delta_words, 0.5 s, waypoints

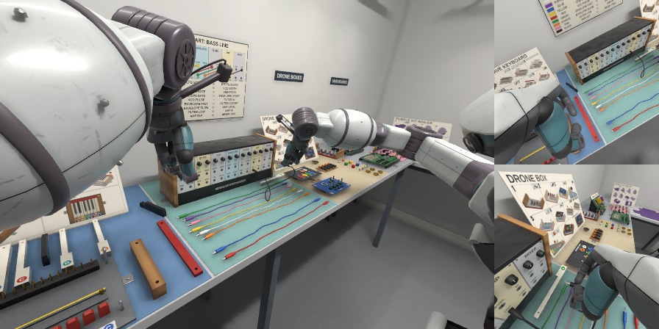R 197 346 897, -34 93 13, 66 13 74, 0, tips 24 45 134, 28 68 136, 9 56 79. L -116 209 415, 26 96 -6, 58 -21 -79, 8, tips 24 -38 133, 26 -79 135, 8 -54 93. Base. Camera 450, 3 36 93, 100 -7 0

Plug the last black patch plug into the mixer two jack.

R left 30 down 8 away 46 cw 8t502512494i502488493m500500501 L down 1 tipaway 0t500500500i500500500m500500500 B500500500
